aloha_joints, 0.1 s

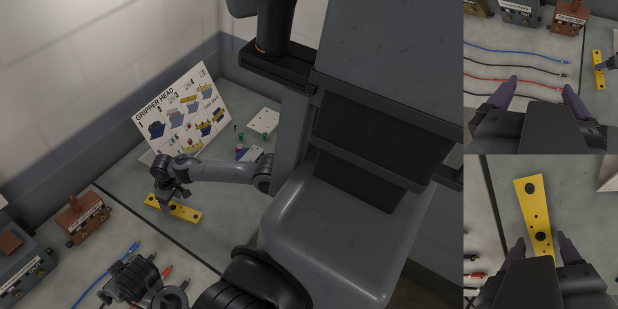R joints 28 -7 -15 50 -7 -79 12, 557 -92 43, 0 0 -100, 20 -98 0, 66. L joints -22 7 -7 136 10 -79 0, 399 237 255, 57 0 -82, 0 -100 0, 94. Torso joints 642. Base. Camera -24 343 1116, 38 -53 -76, -81 -58 0
[-0.385, 0.126, -0.116, 2.381, 0.168, -1.387, 0.002, 1.00, 0.495, -0.119, -0.269, 0.866, -0.120, -1.373, 0.212, 0.70, 0.642, 0.000, 0.000, 0.000]

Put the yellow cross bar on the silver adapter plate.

[-0.385, 0.126, -0.117, 2.381, 0.168, -1.387, 0.002, 1.00, 0.529, -0.126, -0.275, 0.745, -0.109, -1.284, 0.207, 0.70, 0.642, 0.000, 0.000, 0.000]
